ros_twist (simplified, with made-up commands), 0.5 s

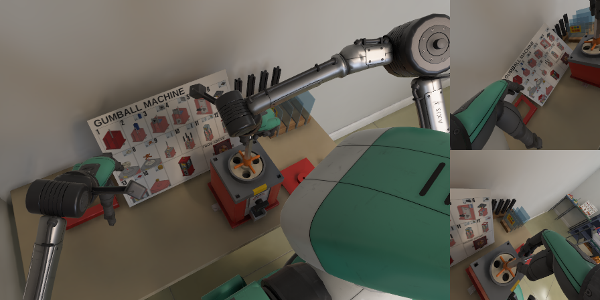R 415 -28 310, 3 2 -100, 39 -92 -1, 11, tips 15 31 124, 24 54 125, 6 60 126, -10 42 57, -22 42 51. L 431 301 316, 0 0 -100, -91 42 0, 96, tips 15 16 121, 21 -108 123, 4 -110 123, -13 -111 119, -28 -108 100. Base. Camera 58 255 925, 48 -29 -83, -50 -86 1

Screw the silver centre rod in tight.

right_twist: {linear: {x: 0.000, y: 0.000, z: -0.001}, angular: {x: -0.02, y: 0.01, z: -0.06}}
right_gripper: {position: 0.000}
right_thumb: {thumb_x: 0.001, thumb_y: 0.009, thumb_z: -0.001}
right_index: {index_x: -0.001, index_y: -0.002, index_z: 0.000}
right_middle: {middle_x: 0.000, middle_y: -0.011, middle_z: -0.004}
right_ring: {ring_x: 0.001, ring_y: -0.003, ring_z: 0.011}
right_little: {little_x: 0.002, little_y: -0.006, little_z: 0.011}
left_twist: {linear: {x: 0.000, y: 0.000, z: 0.000}, angular: {x: 0.00, y: 0.00, z: 0.00}}
left_gripper: {position: 0.096}
left_thumb: {thumb_x: 0.000, thumb_y: 0.000, thumb_z: 0.000}
left_index: {index_x: 0.000, index_y: 0.000, index_z: 0.000}
left_middle: {middle_x: 0.000, middle_y: 0.000, middle_z: 0.000}
left_ring: {ring_x: 0.000, ring_y: 0.000, ring_z: 0.000}
left_little: {little_x: 0.000, little_y: 0.000, little_z: 0.000}
cmd_vel: {linear: {x: 0.000, y: 0.000}, angular: {z: 0.000}}
